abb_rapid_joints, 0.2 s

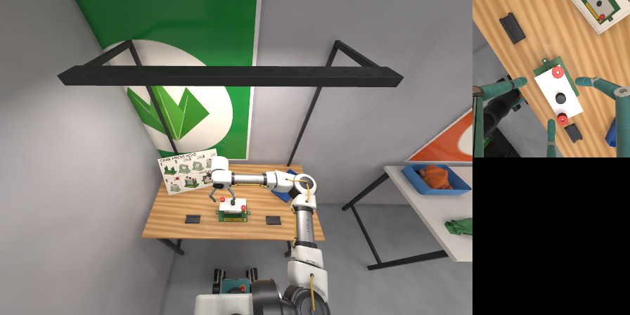R joints 96 18 -86 107 96 -94 150, 502 64 257, 1 0 -100, 49 -87 0, 99, tips 0 -56 199, 48 28 199, -48 28 200. Torso joints 446. Base. Camera 60 -5 1118, 66 -1 -76, -2 -100 0
MoveAbsJ [95.7,17.8,-86.2,107.2,95.9,-93.6,150.2], vmax, fine, tool0;
g_MoveTo 98.9;
Set_thumb [0.0,-56.0,199.1];
Set_index [47.9,28.2,199.5];
Set_middle [-48.3,28.3,199.8];
Set_torso [445.9];
Set_base [0.0,0.0,0.0];

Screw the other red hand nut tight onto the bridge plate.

MoveAbsJ [97.9,20.5,-83.8,112.4,99.9,-95.5,153.3], vmax, fine, tool0;
g_MoveTo 99.7;
Set_thumb [0.0,-55.9,199.1];
Set_index [48.1,28.1,199.5];
Set_middle [-48.2,28.3,199.8];
Set_base [-0.2,0.0,0.0];
